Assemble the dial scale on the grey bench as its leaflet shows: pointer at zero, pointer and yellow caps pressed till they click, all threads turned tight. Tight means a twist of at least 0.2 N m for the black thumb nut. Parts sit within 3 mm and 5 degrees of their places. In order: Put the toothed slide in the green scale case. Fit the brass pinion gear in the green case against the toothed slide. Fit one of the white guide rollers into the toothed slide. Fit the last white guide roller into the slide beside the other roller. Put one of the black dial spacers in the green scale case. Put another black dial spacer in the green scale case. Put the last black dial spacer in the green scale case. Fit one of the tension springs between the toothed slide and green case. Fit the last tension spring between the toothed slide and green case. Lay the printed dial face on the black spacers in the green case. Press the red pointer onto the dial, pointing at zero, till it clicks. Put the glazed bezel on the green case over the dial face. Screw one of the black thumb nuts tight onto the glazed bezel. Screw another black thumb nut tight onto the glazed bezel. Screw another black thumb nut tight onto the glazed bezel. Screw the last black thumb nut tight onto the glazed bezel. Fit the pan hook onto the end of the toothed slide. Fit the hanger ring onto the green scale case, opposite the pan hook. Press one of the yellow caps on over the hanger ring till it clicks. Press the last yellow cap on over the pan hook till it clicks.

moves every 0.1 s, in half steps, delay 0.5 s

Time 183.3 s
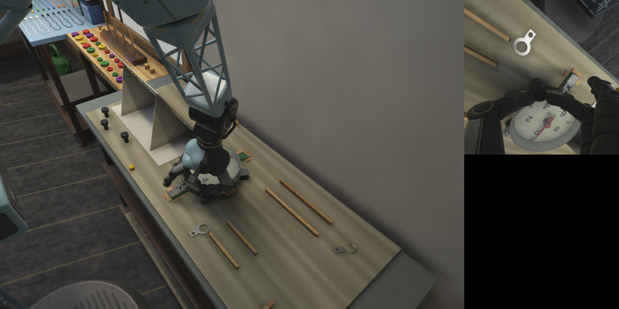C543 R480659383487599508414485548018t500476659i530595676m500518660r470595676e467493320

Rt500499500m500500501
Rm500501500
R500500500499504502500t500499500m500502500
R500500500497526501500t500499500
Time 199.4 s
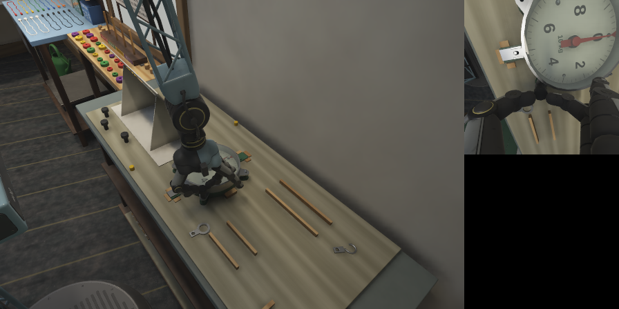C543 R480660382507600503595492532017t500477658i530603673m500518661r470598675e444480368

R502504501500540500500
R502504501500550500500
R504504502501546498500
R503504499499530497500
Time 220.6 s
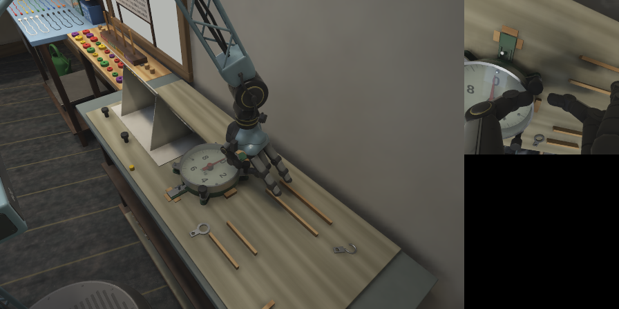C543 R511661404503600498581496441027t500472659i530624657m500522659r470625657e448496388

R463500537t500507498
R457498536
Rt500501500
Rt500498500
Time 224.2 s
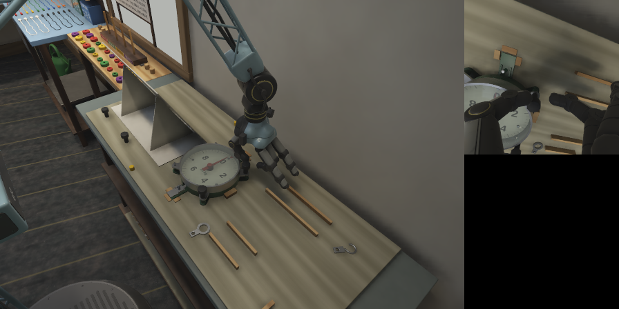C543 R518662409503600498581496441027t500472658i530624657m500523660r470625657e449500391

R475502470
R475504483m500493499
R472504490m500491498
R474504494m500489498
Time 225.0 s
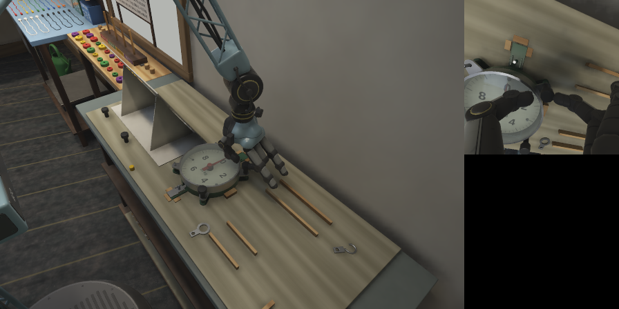C543 R508662407504600498581496441034t500474658i530624657m500531662r470625657e445495390

R507500531m500504501
R513500538m500505501
R524500532
R528500520
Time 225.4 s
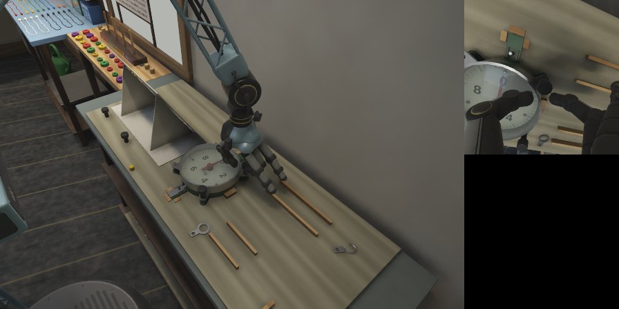C543 R510662401503600498581496441023t500474658i530624657m500520659r470625657e448495386

R533498509t500502499e515514495
R529500503t500503498
R497500518t500504498
R458498534t500505498
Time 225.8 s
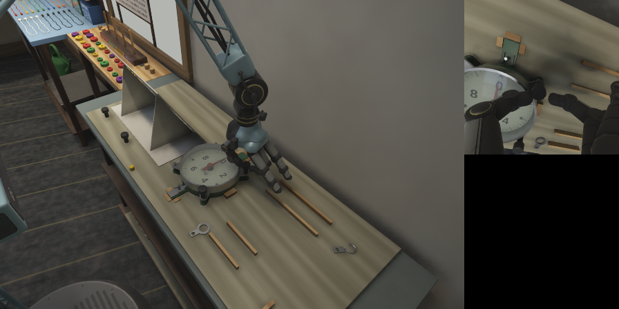C543 R512662406503600498581496441027t500472659i530624657m500523660r470625657e448498389

R455490509497500497500t500503499
R479486467494500493500t500500501
R498492458t500499501
R499496482499500497500
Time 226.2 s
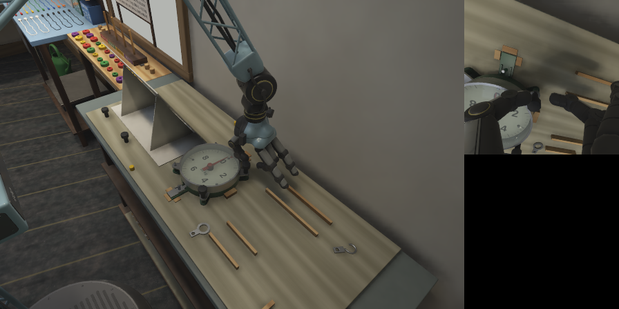C543 R518662409503600498581496441029t500472658i530624657m500524660r470625657e450500390

Rt500499500
hold
R501500498
hold
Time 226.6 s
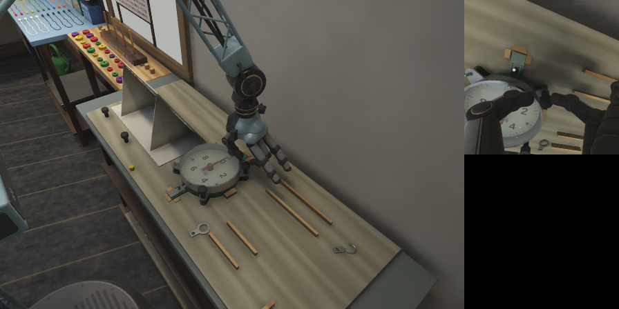C543 R511660408506600496580493441027t500475658i530624657m500525660r470625657e445496391

hold
hold
R501500498
hold
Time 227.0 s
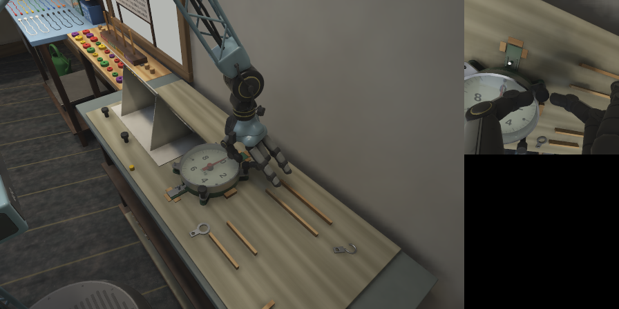C543 R511660407507600495580492441027t500474658i530624657m500524660r470625657e444496392

R501500498
hold
hold
hold
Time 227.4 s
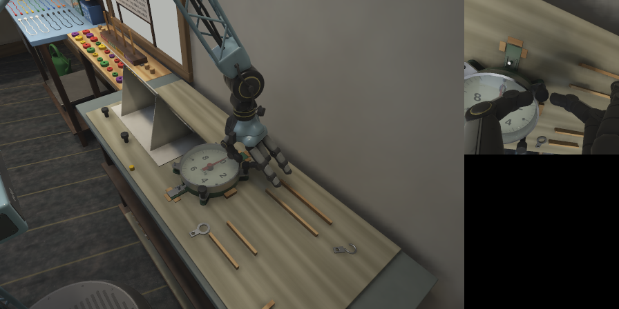C543 R511660407507600495580492441027t500474658i530624657m500524660r470625657e444496392

R501500498
R502500496t500502500m500498500
Rt500505500m500495500
hold
Rt500504500m500495500
Rt500498500m500495500
R501500498m500495500
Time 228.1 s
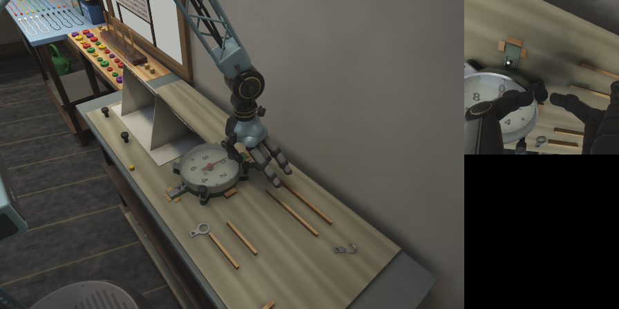C543 R512660407507600495580492441027t500474658i530624657m500524660r470625657e444496391

Rt500500499m500499500
Rt500506497i500497503m500492495r500498502
Rt500513494i500494505m500483490r500495505
Rt500516492i500493506m500477485r500491507
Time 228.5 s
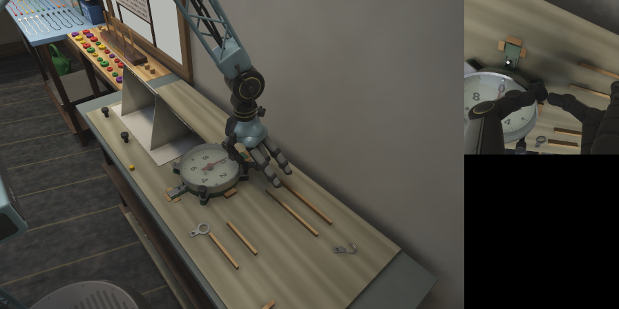C543 R512660407507600495580492441018t500477658i530624657m500519660r470625657e444496391

Ri500492506m500476485r500491507
Rt500517491i500492506m500474484r500492506
Ri500492506r500492505
Ri500492505r500492505
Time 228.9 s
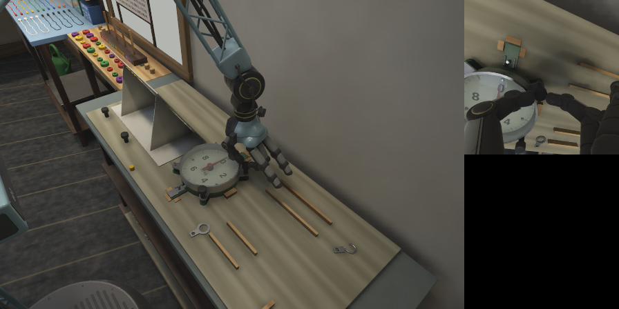C543 R512660407507600495580492441018t500476658i530624658m500517660r470624658e445496391

Ri500492505r500492505
R500502500i500492505r500492505
Ri500492505r500492505
Ri500492505r500492504
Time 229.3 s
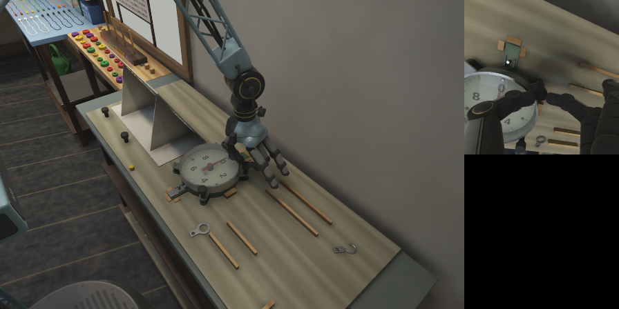C543 R512660407506600495580492441017t500477658i530613666m500518661r470612667e445496391

Ri500493504
R500504500
Rr500497501
hold
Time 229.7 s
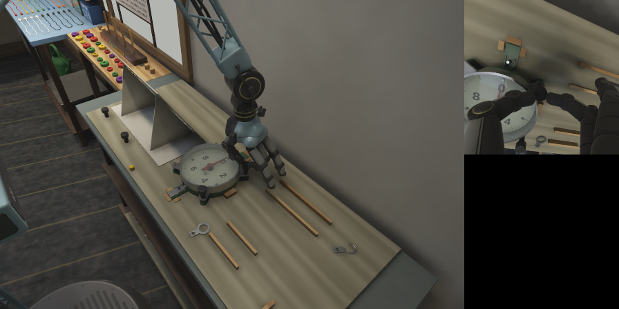C543 R512660407506600495580492441017t500477658i530604672m500518661r470603673e445496391

hold
R500504500500524500500
R500504500500550500500
R500504500500564500500
R500504500500566500500
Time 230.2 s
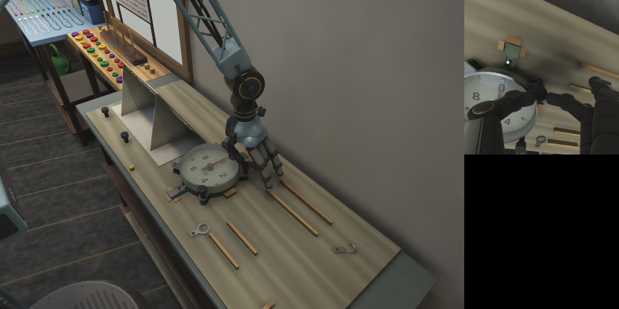C543 R512660407506600495580492441017t500477658i530597676m500518661r470595676e445496391

R500504500500566500500
R500504500498566499500
R500504500498566499500
R501504498500564500500
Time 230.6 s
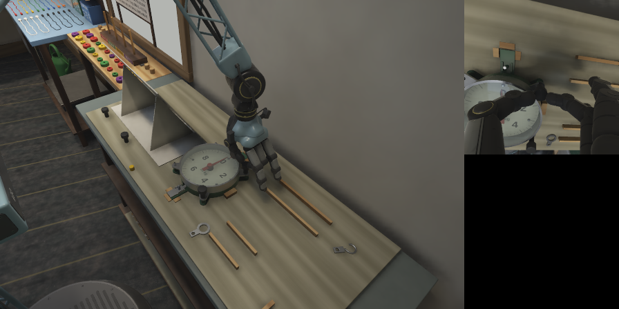C543 R511660407505600494561492421017t500477658i530597676m500518661r470595676e442497396

R501504498500566500500
R501504498500566500500
R501504498498566499500
R501504498498562499500
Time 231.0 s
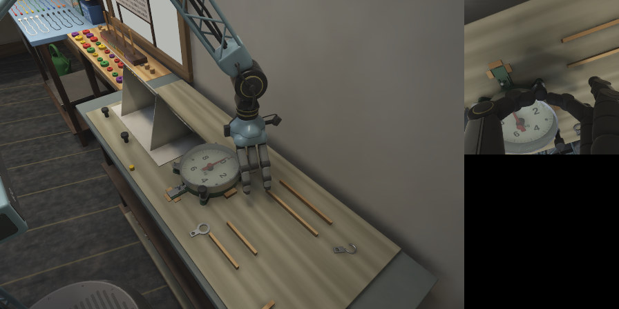C543 R511660407501600492518492402017t500477658i530597676m500518661r470595676e439501403

R501504498500540500500
R501504498500518500500
hold
hold
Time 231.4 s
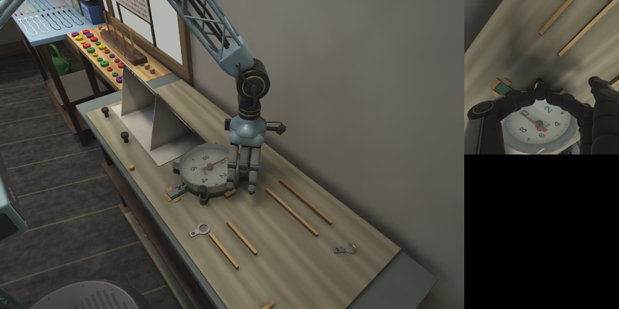C543 R511660407498600493479493403017t500477658i530597676m500518661r470595676e437503406

R501504498500522500500
R501504498500540500500
R499504497499550502500
R498504499499548502500
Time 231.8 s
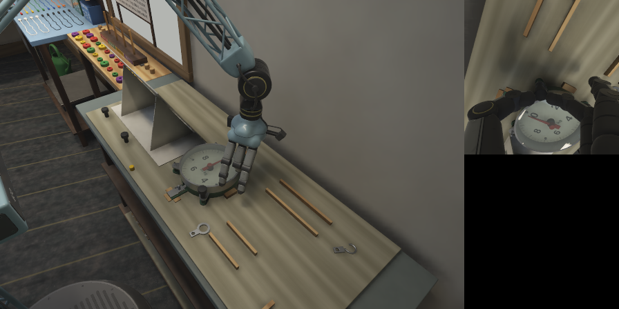C543 R511660407497600493457493410017t500477658i530597676m500518661r470595676e435506410

R499504497500530500500
hold
R502504496498504499500
R502504496497504501500
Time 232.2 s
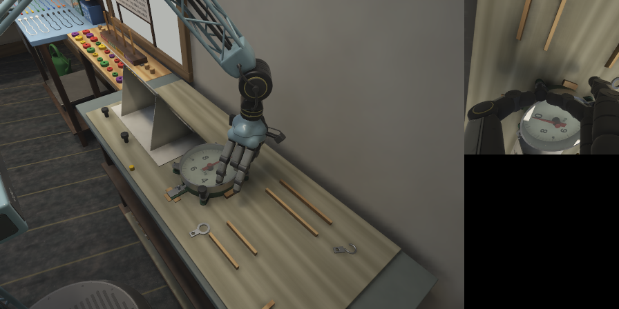C543 R511660407495600494438493422017t500477658i530597676m500517661r470595676e435507411

hold
hold
R500504496500502500500t500513493m500480488
Rt500504498m500493497
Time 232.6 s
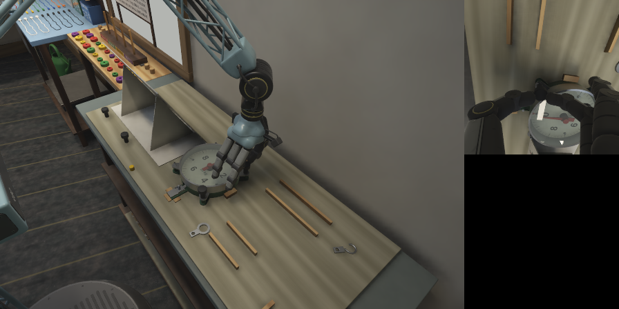C543 R511660407495600495429493430017t500477658i530597676m500518661r470595676e434508412

Rt500499500m500500501
Rm500501500
R501504498t500499500m500502500
R501504498t500499500
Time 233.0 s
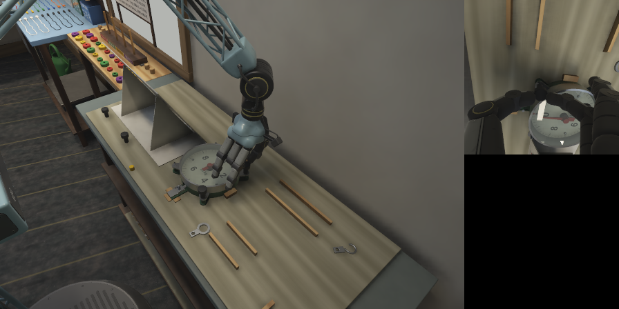C543 R511660407495600495429492430017t500477658i530597676m500518661r470595676e434509413

Rt500496500m500504500
Rt500494500i500509495m500507500r500510495
Rt500494500i500516490r500519489
Rt500498500i500516490m500503499r500520488
